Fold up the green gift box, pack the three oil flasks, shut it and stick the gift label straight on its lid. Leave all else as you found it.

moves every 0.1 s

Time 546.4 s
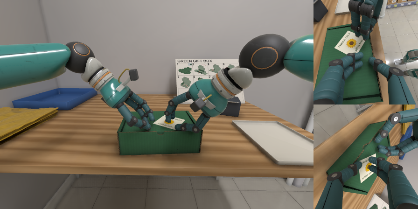C518 R513543337444572542438431537015t500483646i512515647m488515647e604503266 L495543337568573501487513402012t500515646i512486646m488486647e412506275 E500518

Rt500509497 Lm500497502
R496498503501500502500
hold
hold
R496498502501500502500t500509497
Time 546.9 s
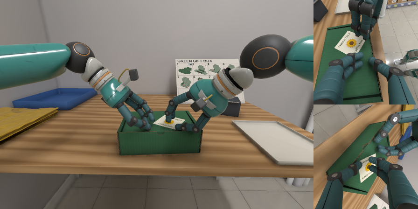C518 R513543337444571542439430537015t500483646i512515647m488515647e604503266 L495543337568573501487513402012t500515646i512486646m488486647e412506275 E500518

R497497502
Rt500510497
Rt500509497
hold
hold
hold
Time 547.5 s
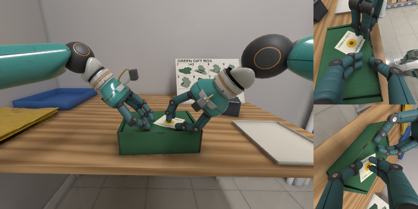C518 R513543337443571542439430537013t500485645i512515647m488515647e605503266 L495543337568573501487513402012t500515646i512486646m488486646e412506275 E500518

Rt500508497
hold
Rt500507497
hold
hold
R496497502
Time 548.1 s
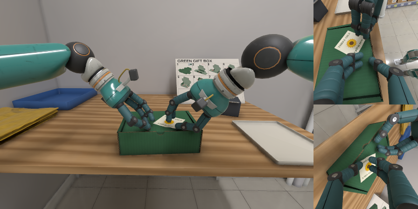C518 R513543337443571542439430537013t500485645i512515647m488515647e605503266 L495543337568573501487513402012t500515646i512486646m488486646e412506275 E500518

hold
R497497502t500506498
hold
hold
Rt500505499
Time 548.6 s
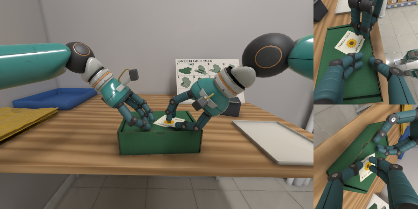C518 R514542337443571542439429536012t500486645i512515647m488515647e605503266 L495543337568573501487513402012t500515646i512486646m488486646e412506275 E500518

Rt500504499
R495498503500500499500
R495497503498500496500
R494497503497499495500
R494498503497499495500
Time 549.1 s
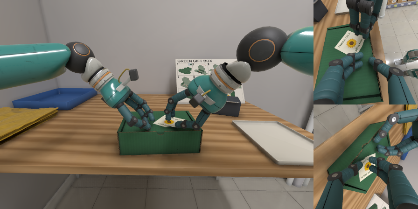C518 R513541337446574541436433538013t500484645i512515647m488515647e603500268 L495543337568573501487513402012t500515646i512486646m488486646e412506275 E500518

R495497503498500496500t500505499
R495497503498500497500
Rt500505498
hold
hold
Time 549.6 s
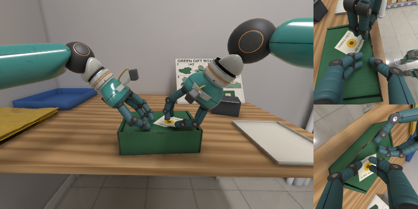C518 R513541337452579537432439540015t500483646i512515647m488515647e600498271 L495543337568573501487513402012t500515646i512486646m488486646e412506275 E500518

R495499502499500498500t500506498
R494498503498500496500
R494497503497500495500
R494497503497500495500
R494498503497500496500t500507498
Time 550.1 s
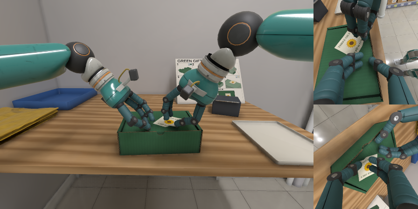C518 R512541338458584534427447543014t500484646i512515647m488515647e596495274 L495543337568573501487513402012t500515646i512486646m488486646e412506275 E500518

R495499503498500497500t500506498
R499500502499500498500t500498501
Rt500495502
hold
hold
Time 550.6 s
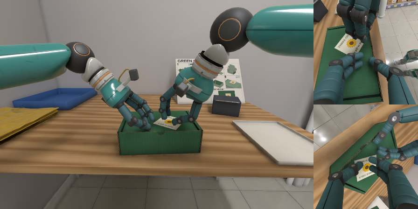C518 R511540338461586532425450544013t500485646i512515647m488515647e594494276 L495543337568573500487513402012t500515646i512486646m488486646e412506275 E500518

R506502499503501506500t500499500
R512504497507501512500e529512480
R514506496507501513500
R511505497506501511500
R505506499
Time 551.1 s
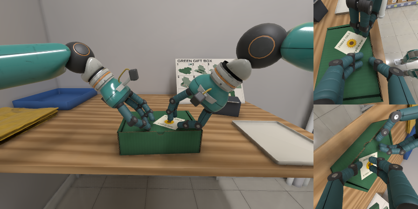C518 R515542337448575541436434540014t500484646i512515647m488515647e605500267 L495543337568573501487513402012t500515646i512486646m488486646e412506275 E500518

R501507500501500502500
R499506501
R499505502
R499504502
R498503502
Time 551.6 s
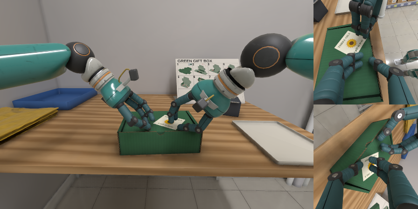C518 R515544337446574542437432539012t500486645i512515647m488515647e605501266 L495543337568573501487513402012t500515646i512486646m488486646e412506275 E500518

R497502503t500498501
R497502503t500497501
R497502503
R497502502t500496501
R497502503
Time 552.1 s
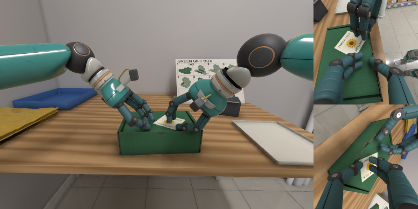C518 R514544338447574541437433539013t500485645i512515647m488515647e604501267 L495543337568573501487513402012t500515646i512486646m488486646e412506275 E500518

R496503503
Rt500497502
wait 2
R496504503
hold
Lm500498503
hold
Lm500498502
Lm500498502
R496504503
R496503503
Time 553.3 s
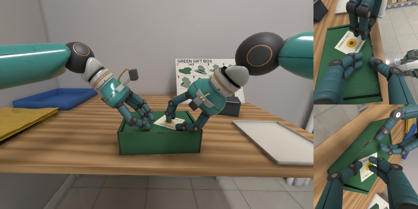C518 R514543338447574541437433539014t500484645i512515647m488515647e603501268 L495543337568573501487513402012t500515646i512486646m488486647e411506276 E500518

R496502503
R496502503
Lm500498501
Rt500500501
hold
Rt500501501
R496502503501500501500t500501500
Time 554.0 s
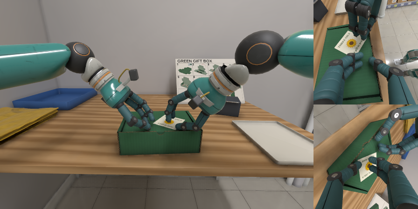C518 R513543338447574541437433539016t500482647i512515647m488515647e603501268 L495543337568573501487513402012t500515646i512486646m488486647e412506276 E500518

R496502503501500502500t500502500
R496502503
Rt500503499
Rt500504499
hold
Rt500505499
R496501503501500502500
Rt500506499 Lm500499502
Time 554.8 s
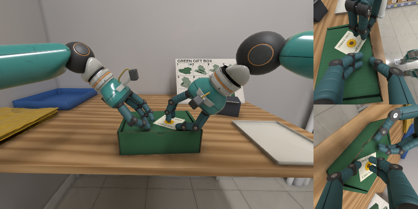C518 R513543338446573542438432539017t500481646i512515647m488515647e603501268 L495543337568573501487513402012t500515646i512486646m488486646e412506276 E500518

R496500503502500502500t500506498
Rt500507498
hold
Rt500508498
hold
R496500503501500502500t500509497
hold
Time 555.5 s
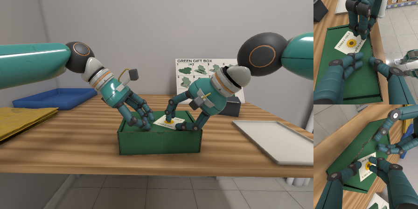C518 R513543338445572542439431538016t500482646i512515647m488515647e604502267 L495543337568573501487513402012t500515646i512486646m488486647e412506275 E500518

R496499502501500502500t500509497 Lm500499501
Rt500509497
hold
Rt500510497
Lm500498501
R496498502501500502500
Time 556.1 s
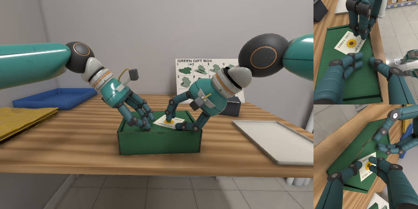C518 R514543338445572543439431538014t500484646i512515647m488515647e604502267 L495543337568573501487513402012t500515646i512486646m488486646e412506275 E500518

R496498502502500503500t500509497
Rt500508497
hold
Rt500507497 Lm500499502
Rt500506498
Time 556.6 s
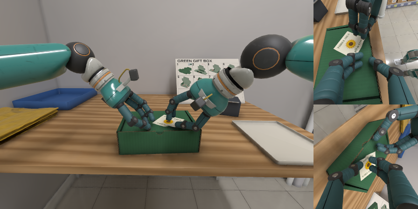C518 R514542338444570544440429537012t500486645i512515647m488515647e605502266 L495543337568573501487513402012t500515646i512486646m488485646e412506275 E500518

hold
R496499502t500505498 Lm500499502
hold
Rt500505498
R497499502t500504499
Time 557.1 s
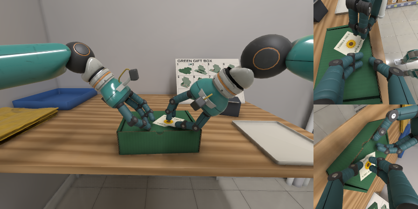C518 R514542338444570544440429537012t500485645i512515647m488515647e605502266 L495543337568573501487513402012t500515646i512486646m488486647e412506275 E500518

hold
hold
R496499502
R496498502t500504499
hold
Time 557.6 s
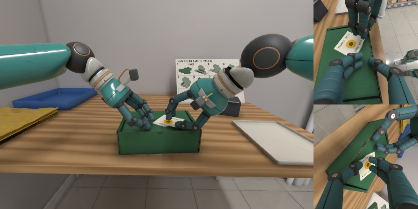C518 R513542338444570544440429537013t500485645i512515647m488515647e605502266 L495543337568573501487513402012t500515646i512486646m488486647e412506275 E500518

hold
Rt500504498
hold
hold
R497499502
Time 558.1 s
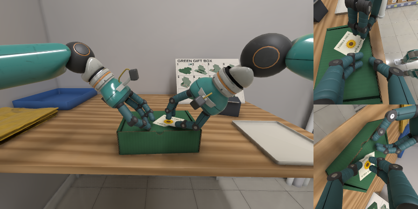C518 R513542338444570544440429537014t500484645i512515647m488515647e605502266 L495543337568573501487513402012t500515646i512486646m488486647e412506275 E500518

R497498502
hold
hold
Rt500505499
hold
